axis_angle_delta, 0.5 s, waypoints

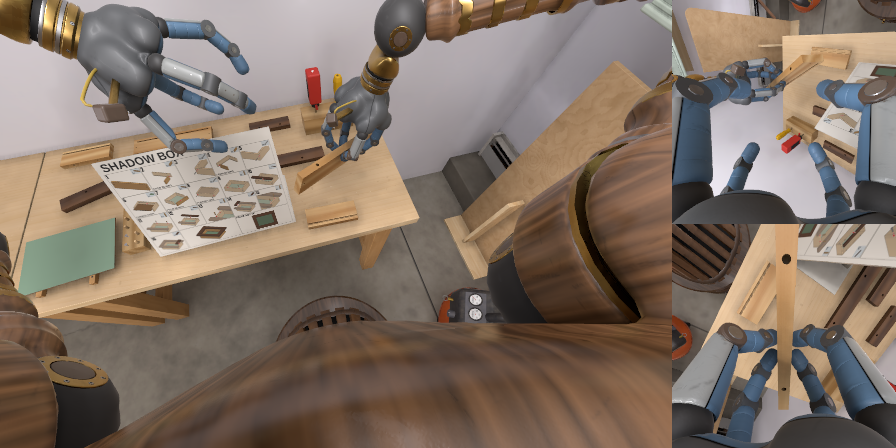R 517 -153 242, 4 28 -96, 98 -22 -2, 23, tips 0 -21 178, 21 2 178, 2 21 178, -20 -2 177. L 496 67 436, 0 -71 -71, -70 50 -50, 115, tips 0 67 178, 67 0 179, 0 -67 179, -67 0 178. Base. Camera 95 -16 745, 41 -11 -91, -26 -97 0

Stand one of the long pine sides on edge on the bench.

right position: -1.1 -7.4 -10.4; rotation: -0.43 0.20 -0.88 34.9; gripper: 0.8; thumb: 0.2 1.3 -0.8; index: -1.6 -1.2 -0.9; middle: -1.2 -1.5 -0.9; ring: 1.3 1.2 -0.8
left position: 0.0 0.0 0.0; gripper: 11.5; thumb: 0.0 0.0 0.0; index: 0.0 0.0 0.0; middle: 0.0 0.0 0.0; ring: -0.1 0.0 0.0
base: 0.0 0.0 0.0
